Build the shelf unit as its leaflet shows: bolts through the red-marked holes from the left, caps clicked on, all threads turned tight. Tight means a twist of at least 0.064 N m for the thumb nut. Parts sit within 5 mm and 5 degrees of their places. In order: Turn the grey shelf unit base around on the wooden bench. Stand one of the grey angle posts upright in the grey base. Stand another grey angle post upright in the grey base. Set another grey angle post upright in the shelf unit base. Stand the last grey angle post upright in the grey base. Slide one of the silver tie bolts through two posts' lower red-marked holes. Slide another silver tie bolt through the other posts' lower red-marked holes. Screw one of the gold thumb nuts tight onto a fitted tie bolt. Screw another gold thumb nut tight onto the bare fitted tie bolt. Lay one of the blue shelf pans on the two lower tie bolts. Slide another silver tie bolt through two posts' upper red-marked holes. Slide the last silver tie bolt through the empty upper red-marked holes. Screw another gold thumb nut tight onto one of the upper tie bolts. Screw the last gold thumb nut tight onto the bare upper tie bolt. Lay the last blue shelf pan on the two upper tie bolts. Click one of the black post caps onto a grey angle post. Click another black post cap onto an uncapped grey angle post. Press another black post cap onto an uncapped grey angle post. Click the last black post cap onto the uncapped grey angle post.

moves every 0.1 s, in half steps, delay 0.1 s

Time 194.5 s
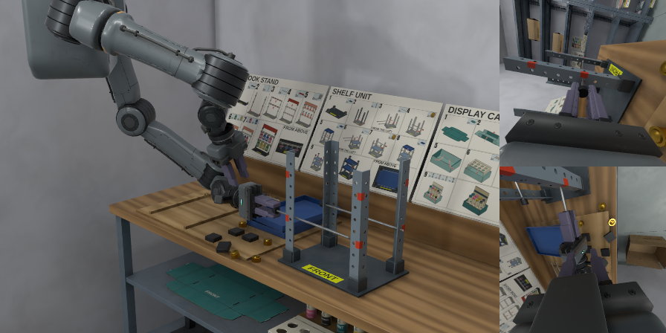C517 R493636675528592526432538438030e486554585 L518656671566500425500600500019e416605735

hold
hold
hold
L506500492
L515500485
L519498481500502500500
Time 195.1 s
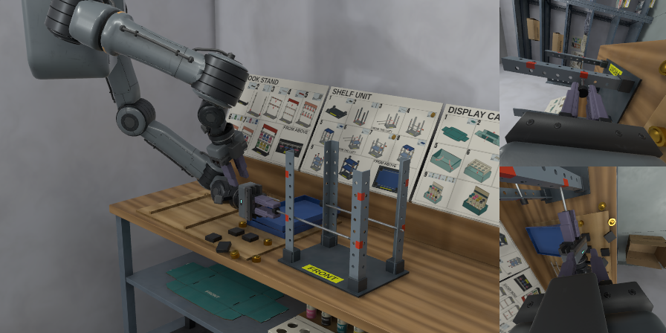C517 R493636675528592526432538438030e486554584 L518656671566500425500600500019e416604734

L517500482
L512500486
L508500489
L509500491
L510500489
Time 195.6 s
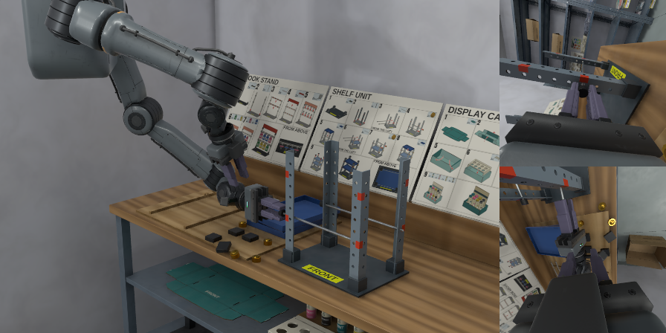C517 R493636674528592526432538438030e486554585 L522656666565500424500600500019e422603732

L510500489
L507500490
L506498494
hold
hold
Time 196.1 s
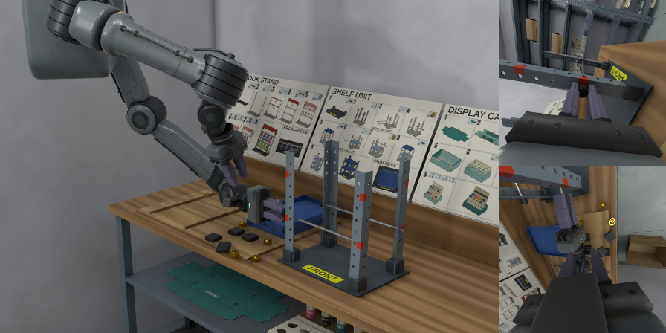C517 R493636675528592526432538438030e486554585 L524657665565500424500600500019e425602730

L500498500
L494498506499500502500
L489498512
L487500516
L491500509
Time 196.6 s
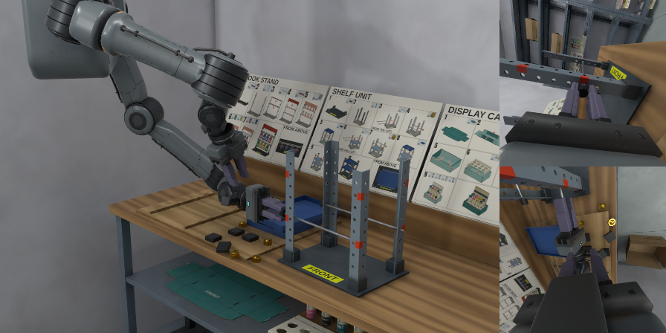C517 R493636674528592526432538438030e486554584 L522656666565501424499600500019e423603731

hold
L500500500
hold
L500500500
L505500496498498499500
L508500493
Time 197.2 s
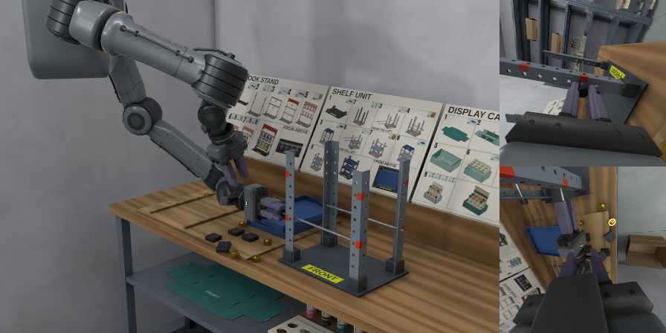C517 R493636675528592526432538438030e486554584 L522656667565500424499600500019e421603732

L509500491
L509498491
L510500489
L507500490
L506498494
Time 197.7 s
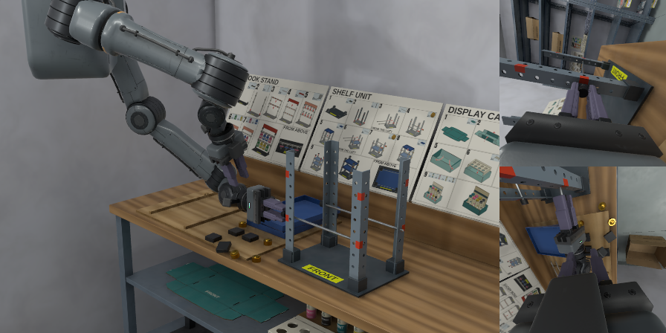C517 R493636675528592526432538438030e486554585 L524657665566500425499600499019e425602730

hold
hold
L503500499
L505500496
L506500492
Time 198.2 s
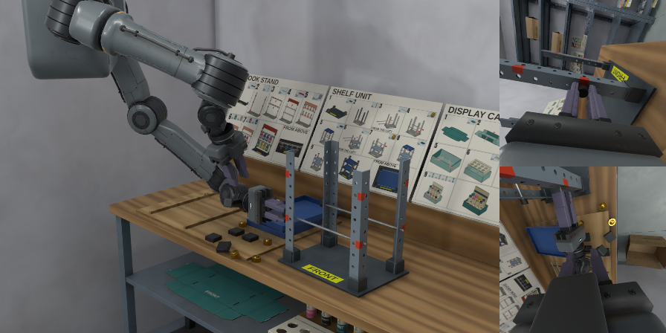C517 R493636675528592526432538438030e486554585 L525657664566500425499600499019e426602730

L505500491
L503500495499500502500
hold
hold
hold
